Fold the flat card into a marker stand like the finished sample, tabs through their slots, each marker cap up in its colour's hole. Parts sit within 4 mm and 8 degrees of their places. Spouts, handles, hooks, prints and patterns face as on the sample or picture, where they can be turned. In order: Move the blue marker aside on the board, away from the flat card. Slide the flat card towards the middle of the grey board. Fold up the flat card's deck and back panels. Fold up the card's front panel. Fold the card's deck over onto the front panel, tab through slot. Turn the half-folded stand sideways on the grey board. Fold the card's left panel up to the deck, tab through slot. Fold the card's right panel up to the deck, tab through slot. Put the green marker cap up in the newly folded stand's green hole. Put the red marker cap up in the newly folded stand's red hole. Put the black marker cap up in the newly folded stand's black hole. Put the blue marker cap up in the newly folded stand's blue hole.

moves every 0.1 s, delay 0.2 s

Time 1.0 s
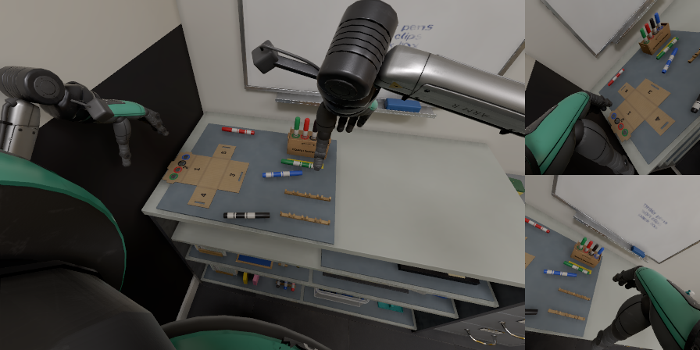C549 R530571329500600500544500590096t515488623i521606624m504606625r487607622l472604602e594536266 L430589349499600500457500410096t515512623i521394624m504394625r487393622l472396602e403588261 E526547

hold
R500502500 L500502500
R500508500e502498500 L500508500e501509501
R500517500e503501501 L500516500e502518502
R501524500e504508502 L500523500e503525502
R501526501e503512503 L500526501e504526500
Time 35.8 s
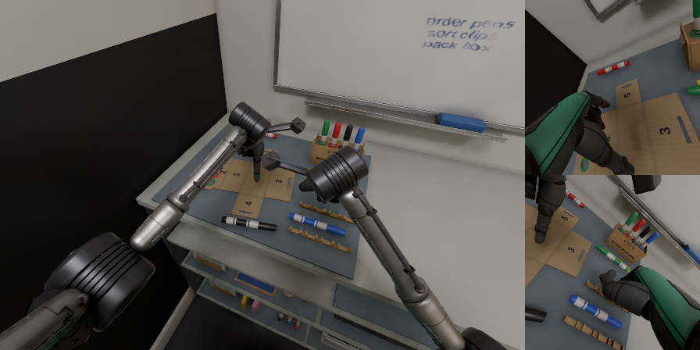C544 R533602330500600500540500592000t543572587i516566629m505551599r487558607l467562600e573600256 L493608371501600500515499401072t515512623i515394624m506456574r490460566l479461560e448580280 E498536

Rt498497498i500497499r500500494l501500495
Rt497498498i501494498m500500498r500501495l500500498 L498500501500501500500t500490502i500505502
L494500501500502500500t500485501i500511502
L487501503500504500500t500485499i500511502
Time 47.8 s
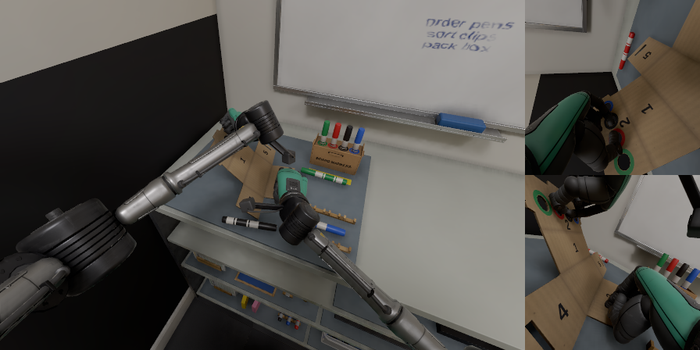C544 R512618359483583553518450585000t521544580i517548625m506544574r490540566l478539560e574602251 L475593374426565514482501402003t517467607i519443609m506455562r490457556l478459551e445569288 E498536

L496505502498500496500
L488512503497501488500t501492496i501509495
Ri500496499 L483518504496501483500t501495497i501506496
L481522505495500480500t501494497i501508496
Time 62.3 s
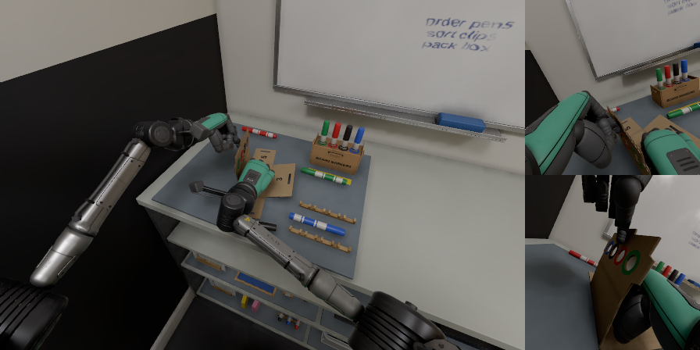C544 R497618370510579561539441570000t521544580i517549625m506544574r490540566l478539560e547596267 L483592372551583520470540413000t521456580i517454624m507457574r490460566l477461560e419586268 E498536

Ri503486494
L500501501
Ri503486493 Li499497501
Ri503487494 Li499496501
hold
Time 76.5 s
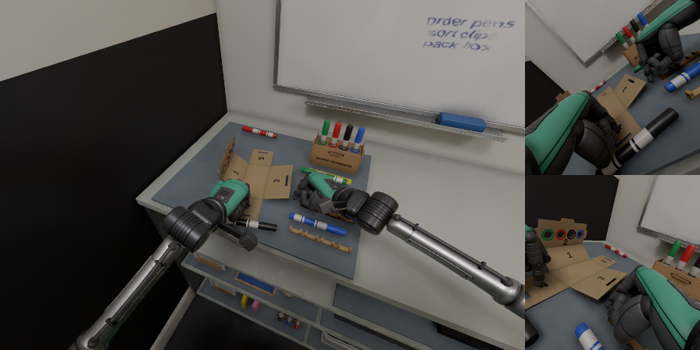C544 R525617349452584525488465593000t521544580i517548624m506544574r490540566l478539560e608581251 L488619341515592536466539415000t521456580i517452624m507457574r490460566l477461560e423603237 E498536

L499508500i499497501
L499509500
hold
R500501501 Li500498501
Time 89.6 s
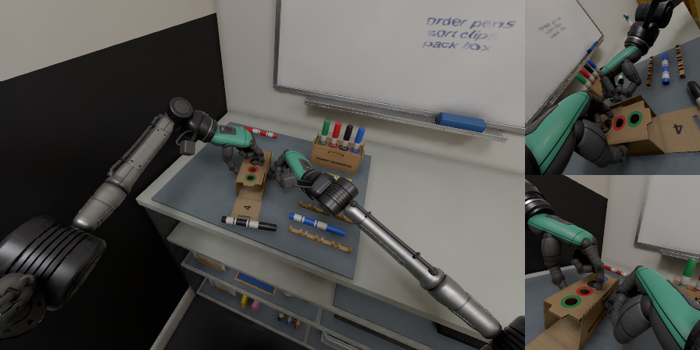C544 R508608363443573538503456590000t521544580i518546624m506544574r490540566l478539560e588594258 L490605365526596504405526481034t515487624i514419625m506456574r490460566l479461560e431574283 E498536

Ri499504501 Lt500499501i501500501
hold
R499500501
Ri499504501 Lt500499500
R498500500 Li500501499
R497500500 Lt500494499i500506499m500500499r500500499l500500499
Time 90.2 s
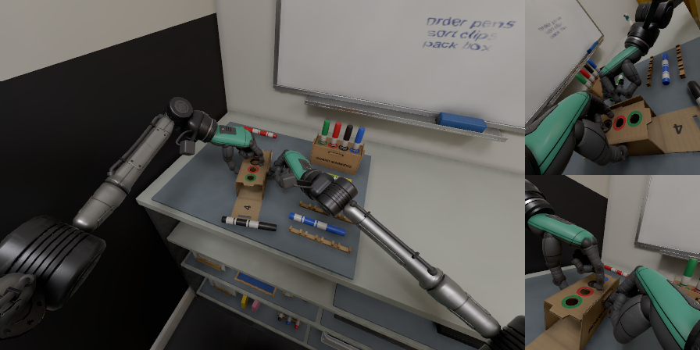C544 R508608363443573538503456590000t521544580i517547624m506544574r490540566l478539560e588594258 L490605365526596504405526481034t515487625i515419626m506456574r490460566l479461560e431574283 E498536

Ri499505502 Lt501489499i501510499m500500497r500500497l500500497
Li501510499l501500497
Ri499504501 Lt501490499i501508499m500500497r500500497
Lt501493499i501503499m500500497r500500497l501499497
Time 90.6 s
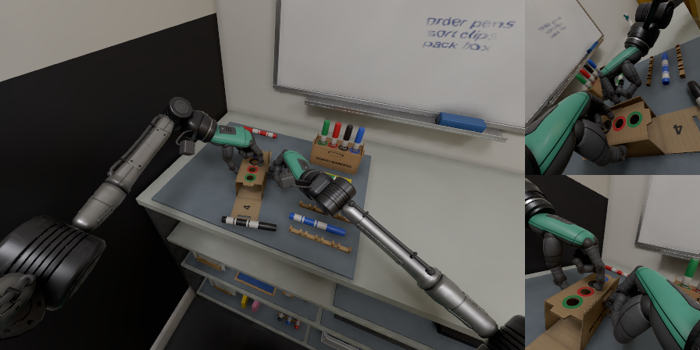C544 R507608363443573538503456590000t521544580i517550625m506544574r490540566l478539560e587594258 L490605365526596504405526481030t515485625i515425625m506456572r490460564l479461558e431574283 E498536

Ri499504501 Lt501495499i500501500m500500497
Ri500501500 Lt501496499i500499500m500500497r500499498
R499499500 Lt501497500
R502499500i500499500 L500499500t501499500i500497500m500500501r500500501l500500501
R504497499500499500500 L499497500t501502501i500493501m500500504r500500502l500500502
R508492498499495497500 L495489501t500505500i500492501m500500506r500501505
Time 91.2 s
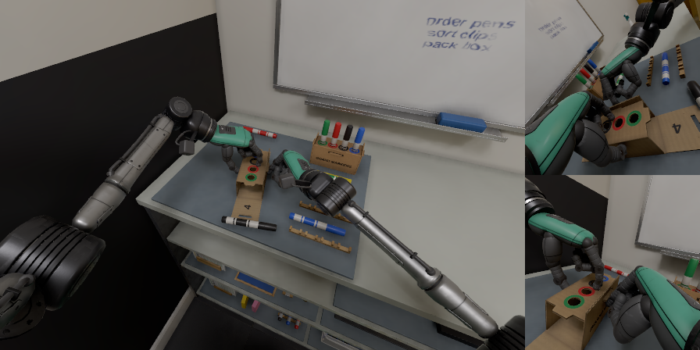C544 R507608363444573538503456590000t521544580i517551625m506544574r490540566l478539560e587594258 L490605365526596504405527481029t515485624i515426625m506456568r490459561l479460555e431574283 E498536

R509487497498490493500i500498499 L491481502i500493500l500500502
R509479496497484488500i500498499 L488477505499496497500r500500502
R507474495496478484500 L486479508496490494500r499500501l500500502
R506470495496474481500i500499500 L484486513493483490500
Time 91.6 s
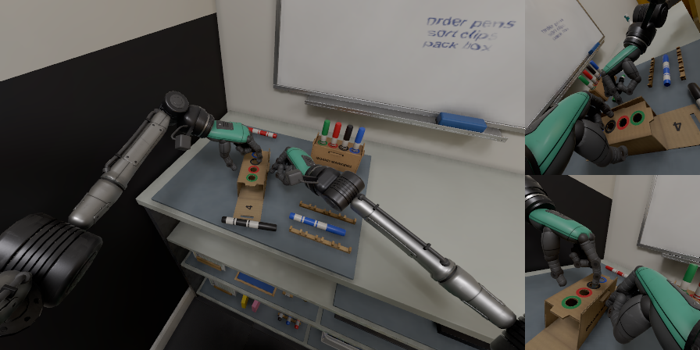C544 R510604362445578531491458590000t521544580i517549625m506544574r490540566l478539560e597583264 L487600366527596504406527481038t515489624i515417625m506456574r491460565l479460557e429572284 E498536

R503470496496471480500 L484495517491476486500r500500501
R493477500498468481500 L483504519490471482500l500501501
R484486505501466482500 L483507520489468481500
R477495509503467484500 L484509520489470482500
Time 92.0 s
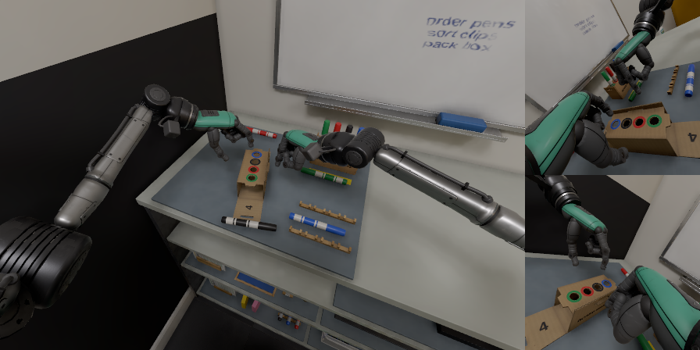C544 R512595360458590512454468583000t521544580i517548625m506544574r490540566l478539560e603566274 L482595370538592503417536458039t515490624i515416625m506456574r490460566l479460559e427574282 E498536

R474500511504468487500 L486508518491473484500
R473503511505469488500 L491506512494480488500
R475503510505471488500 L495503507496488493500
R481502508505477490500 L498500503498494497500
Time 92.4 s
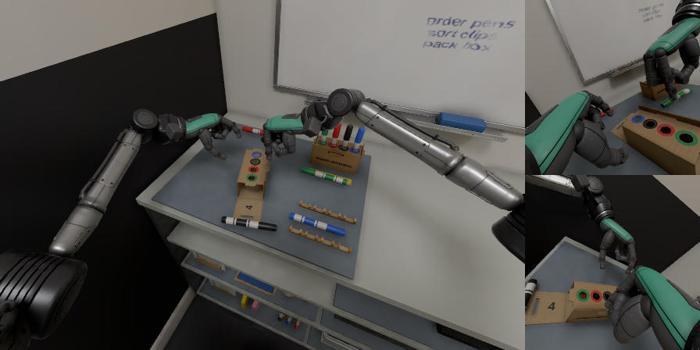C544 R505592362478598499416481551000t521544580i517548624m506544574r490540566l478539560e589560287 L476598379558581511453543423039t515490624i515416625m506456574r490460566l478461559e425582275 E498536

R487501506503484494500
R494501503502492497500 L500500499
hold
hold
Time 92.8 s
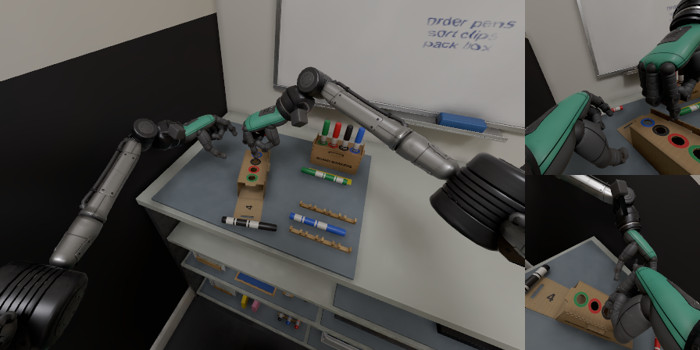C544 R496593366492600500402492517000t521544580i517548624m506544574r490540566l478539560e570555296 L475599381562577515466543416039t515490624i515416625m506456574r490460566l478461559e425584273 E498536

hold
R500500500500500500500i500501500
Rt500500508i499509503m500500505 L500500500
Rt498491529i499523504m499505522
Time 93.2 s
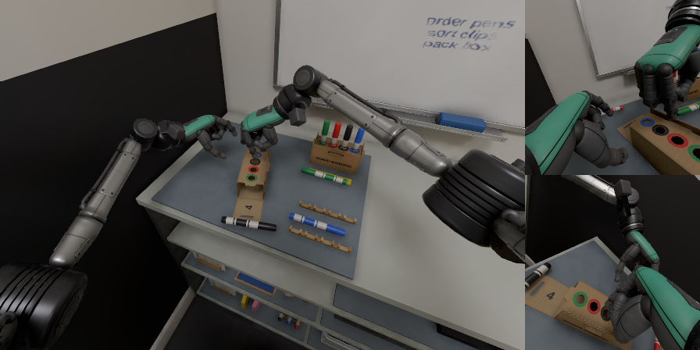C544 R496593366492600501402492517000t521544580i517548624m506544574r490540566l478539560e570555296 L474599381561578515466543417039t515490624i515416625m506456574r490460566l478461559e425584273 E498536

Rt496467543i500545503m499522542
Rt495449535i503550499m500554545l501500500
Rt496454516i505537496m501553528
Rt498471500i505521495m501536510
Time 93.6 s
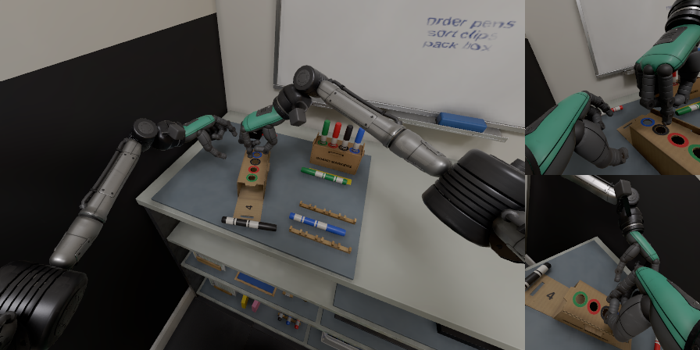C544 R496593366492600501402492516005t519537608i516566629m505548597r490540566l478539560e570555296 L474599381561578515465543417039t515490624i515416625m506456574r490460566l478461559e425584273 E498536

Rt499488497i505509497m501519500
hold
hold
hold
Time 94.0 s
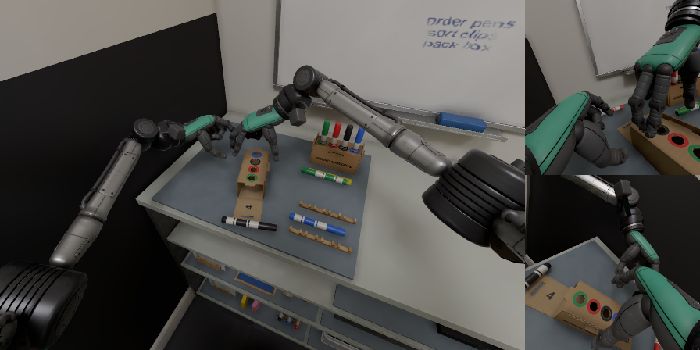C544 R496593366492600501402492516096t515490623i522601626m506601626r490540566l479539560e570555296 L474599381561578515465543417039t515490624i515416625m506456574r490460566l478461559e425584273 E498536

Lt502499500i500498500m500500501
Lt525486500i501485498m499500512r500501503l500500501
Lt548462490i505463490m498480541r499497524l500500512
Lt553440472i507452479m497430548r495463552l495485536
Lt528428457i509457474m499397519r492410538l484444541
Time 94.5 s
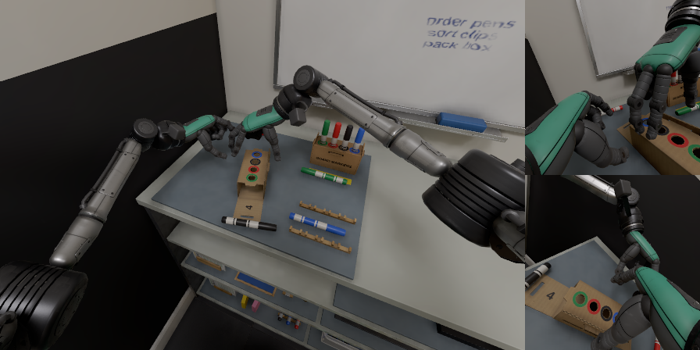C544 R496593366492600501402492516096t515488623i524601626m506607625r491540566l479539560e570555296 L474599381561578515465543417038t521488625i515412625m506457577r490460567l478461560e425584273 E498536

Lt500438455i507477482m500414492r493403510l479422517
Lt485463472i505490490l485432491
Lt491488491i502498499r501482490l493469485
Lt496504505i495517515m500514509r501500500l498492493
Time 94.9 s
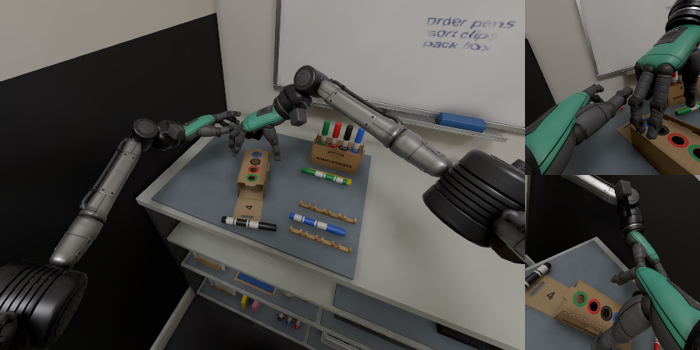C544 R496593366492600501402492516096t515488623i524601626m507606625r491540566l479539560e570555296 L474599381562577514465543417032t568405579i525359599m504357612r482372611l461399601e425584273 E498536

Lt495519513i490549529m499560517r501531514l501513509
Lt483532514i491578526m501595490r504578503l509550513
Lt471542505i497577511m502584457r507591465l518576488
Lt470539494i500549499m500545452r506563448l516563463
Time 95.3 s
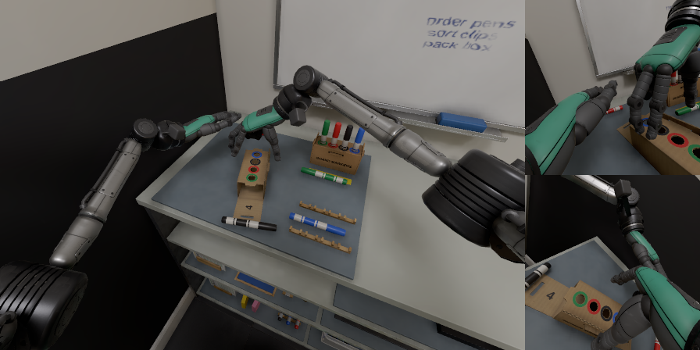C544 R496593366492600501402492516096t515488623i524601626m507607625r491540566l479539560e570555296 L474599381561578515465543417016t559405581i521375614m504372620r483370610l458384591e425584273 E498536

Lt478527494i501521496r503522461l513530461
Lt489513496i500506498m501502493l506505480
Lt494504497m501501497r500500495l501501494
Lt497501498l500500495
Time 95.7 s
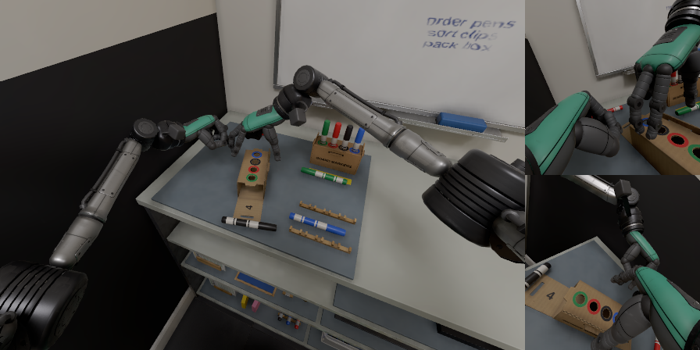C544 R496593366492600501402492516096t515488623i524601626m507607625r491540566l479539560e570555296 L474599381561578515465543417000t530450585i518453624m506456577r490460571l477461568e425584273 E498536

hold
Lt499500498
Lt499500498
hold
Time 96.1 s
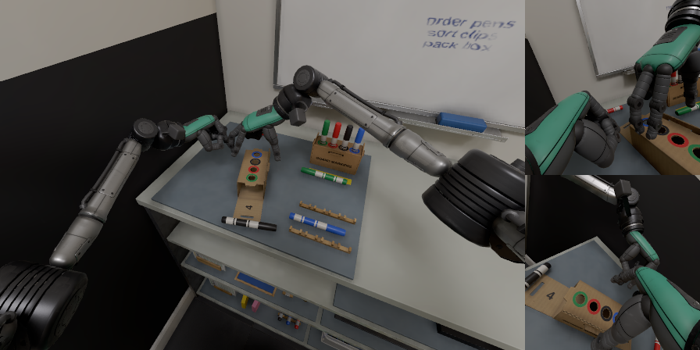C544 R496593366492600501402492516096t515488623i524601626m507607625r491540566l479539560e570555296 L474599381561578515465543417000t523457583i518454624m506457575r490460566l477461559e425584273 E498536

Lt499499498i500498501
Lt499499498i500498501
hold
Lt499499499
hold
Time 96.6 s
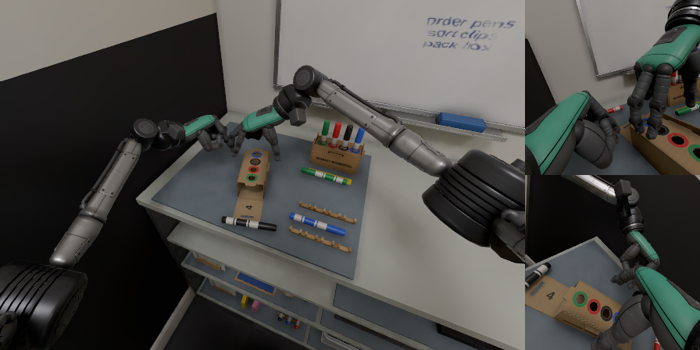C544 R496593366492600501402492516096t515488623i524601626m507607625r491540566l479539560e570555296 L474599381561578515465543417000t522456581i518452625m506457575r490460566l477461559e425584273 E498536

R500500500t500507502i500498500m500495500
R500503500i500498500
R499507500500499500500i500499499
R499512500i500503498m500496500
R498516500500498500500t500501500i500504498
R499518500
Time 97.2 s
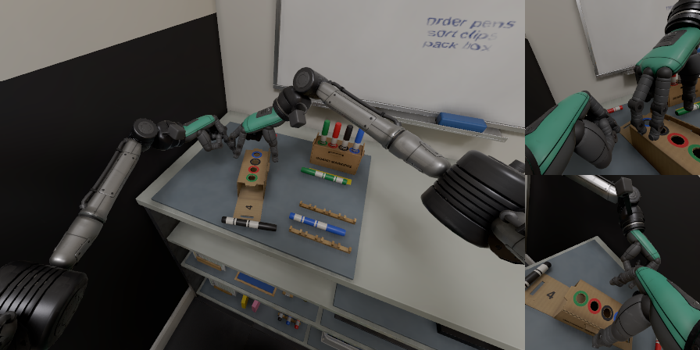C544 R496595366492600501402492516090t515494625i523595627m506602625r491540566l479539560e569556296 L474599381561578515465543417000t521456580i518452625m506457575r490460566l477461559e425584273 E498536

R499518500500498500500t500503500i500506498
R498517500t500500499i501507498
R498515499500498499500t500499500i501504498
R499511499
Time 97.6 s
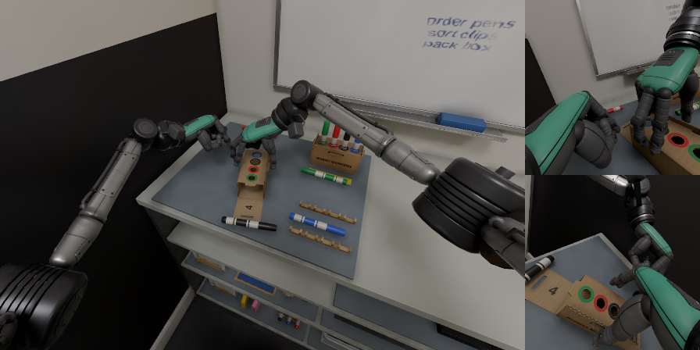C544 R496602367492600500401492514087t515496625i523595627m506599625r491540566l479539560e567558295 L474599381561578515465543417000t521456580i518452625m506457575r490460566l477461559e425584273 E498536

R499505500t500499500i500502499
R500502500i500503498
Ri500504498
Rt500502500i500508498m500499500
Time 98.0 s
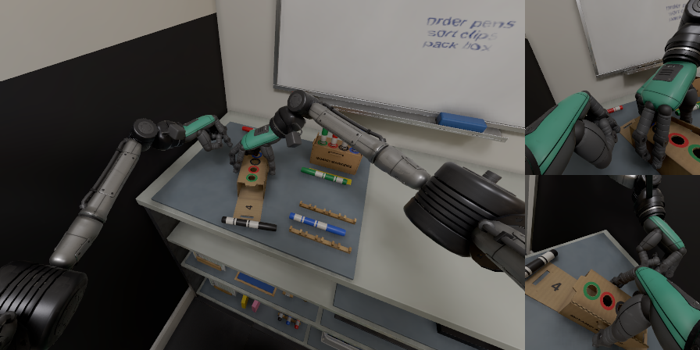C544 R495607366493600500401493512088t515495624i523595627m506599625r491540566l479539560e565560295 L474599381561578515465543417000t521456580i518452625m506457575r490460566l477461559e425584273 E498536

Rt500508501i500505499m500496500r500500499l500500499
Rt500505500i501503498m500495500r499500500l501500500
Rt500504500m500495500
Rt500503499i500498499m500495500r500500501
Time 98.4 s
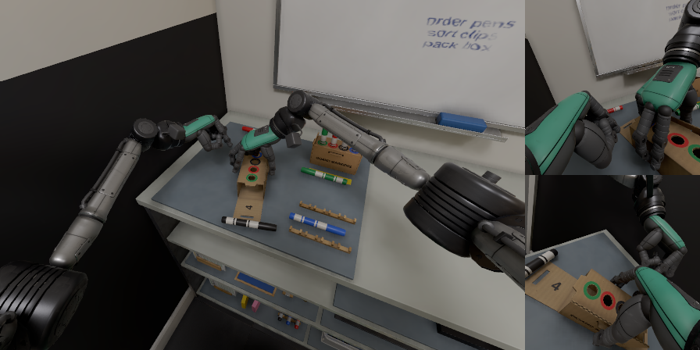C544 R495607366493600500401493512085t515499625i523600626m506597625r490540565l479539559e565560295 L474599381561578515465543417000t521456580i518452625m506457575r490460566l477461559e425584273 E498536

Rt500504500i500496500m500495500
Rt500505500i500495500m500495500
Rt500506500i500495500m500499500
Rt500501500i500496500
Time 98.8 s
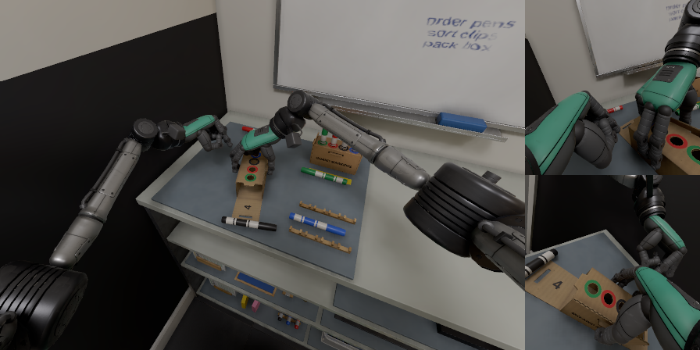C544 R495607366493600500401493512077t515503624i524597625m506592625r490540566l479539560e565560295 L474599381561578515465543417000t521456580i518452625m506457575r490460566l477461559e425584273 E498536

Rt500499500i500495500
Ri500495500m500499500
Rt500504500i500499500
Rt500514500i500497500m500495499r500500498l500500498
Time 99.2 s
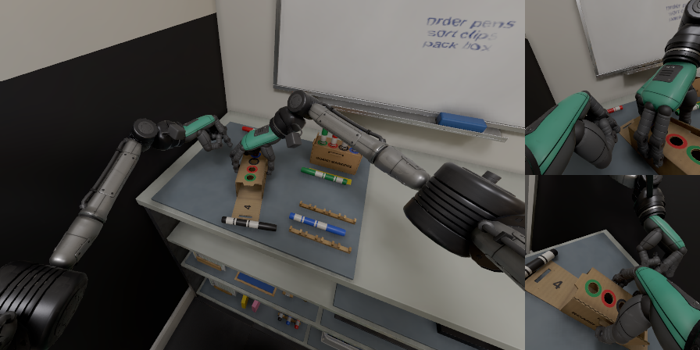C544 R495607366493600500401493512073t515504624i524592625m506592625r490540566l479539560e565560295 L474599381561578515465543417000t521456580i518452625m506457575r490460566l477461559e425584273 E498536

Rt501523499i499493501m500491499r500500497l500500497
Rt501523499i499489501m500489499
Rt501522498i499487500m500486499r500500497l501500497
Rr500500497
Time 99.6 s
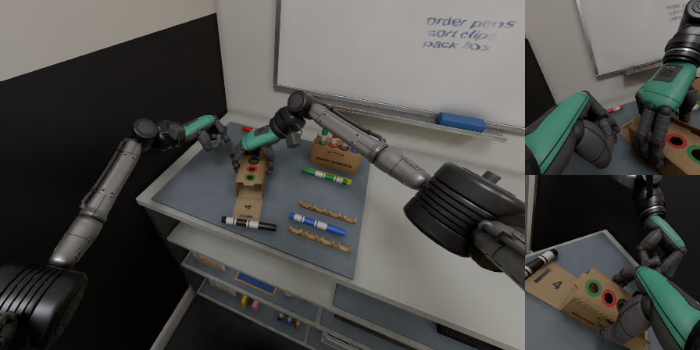C544 R495607366493600500401493512069t515507624i524591625m506591625r490540564l479539558e565560295 L474599381561578515465543417000t521456580i518452625m506457575r490460566l477461559e425584273 E498536

Rl501501497
Rr500500497
hold
Rr499501497l500500498
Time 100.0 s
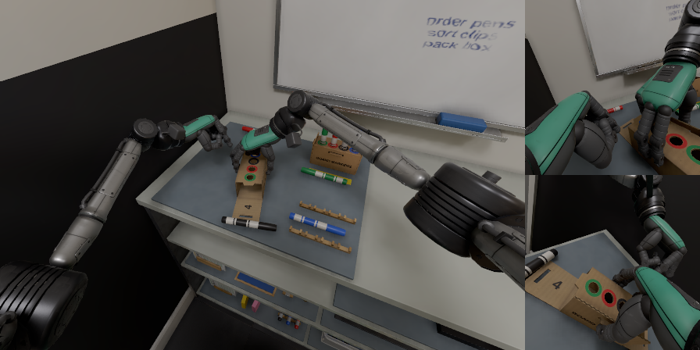C544 R495607366493600500401493512068t515508624i524591625m506591625r491540560l480540554e565560295 L474599381561578515465543417000t521456580i518452625m506457575r490460566l477461559e425584273 E498536

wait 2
R500499501r500501498l500501499
R500498503
R501496505
R501492505
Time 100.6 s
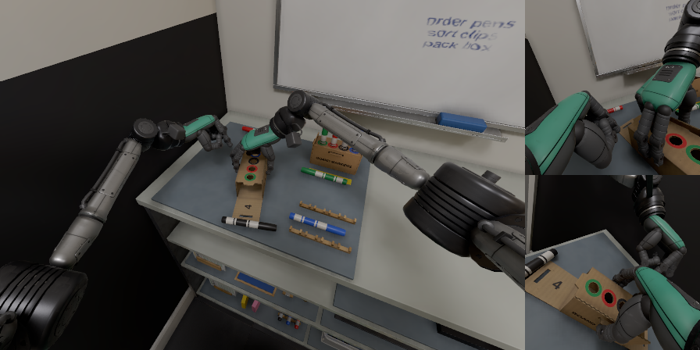C544 R495607367493600500401493512068t515508624i524591625m506591625r490541557l479541552e564559295 L474599381561578515465543417000t521456580i518452625m506457575r490460566l477461559e425584273 E498536

R501488504500503500500r500502499l500501499
R502486503500507500500
R504487502500513500500
R506490500500519500500
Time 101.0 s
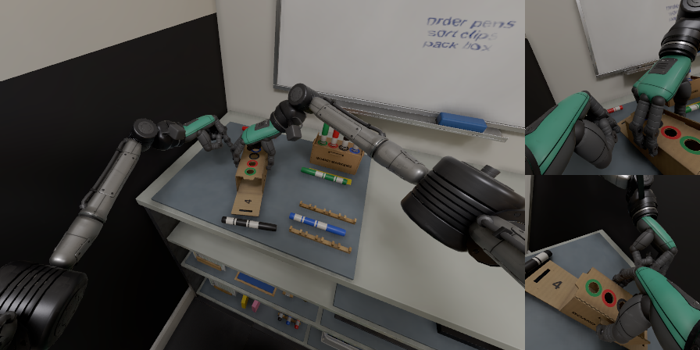C544 R496603369493600500402493517068t515508624i524591625m506591625r490543556l478542551e565558296 L474599381561578515465543417000t521456580i518452625m506457575r490460566l477461559e425584273 E498536

R507494498500525500500e532501493
R508497497500530500500
R508498497500533500500
R508497497500534501500
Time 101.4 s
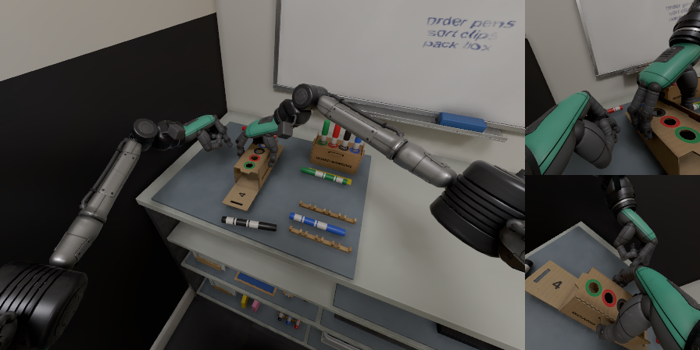C544 R499600369494600502413494549068t515508624i524591625m506591625r490543556l478542551e576558293 L474599381561578514465543417000t521456580i518452625m506457575r490460566l477461559e425584273 E498536

R508497497500534501500
R508498497500534500500
R508499498500534500500
R508498498500534500500 L500501500
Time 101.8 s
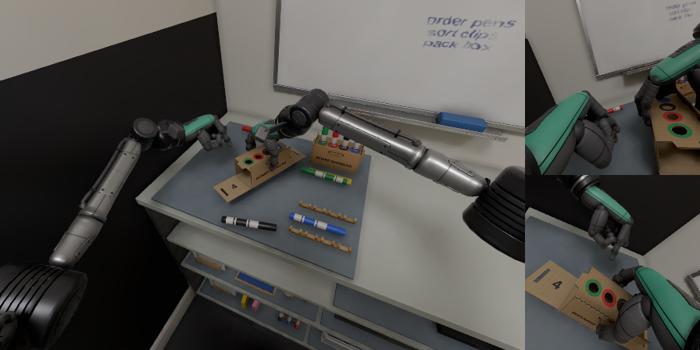C544 R502599368495600505446493584068t515508624i524590625m506591625r490543556l478542551e583558291 L474598381561578515465543417000t521456580i518452625m506457575r490460566l477461559e425584273 E498536

R508498498500532500500e492500503 L501506499
R508497497500531500500e489499504 L503514498
R512497497500531500500e489500504 L505524498
R516499495499532499500e490501503 L506531498
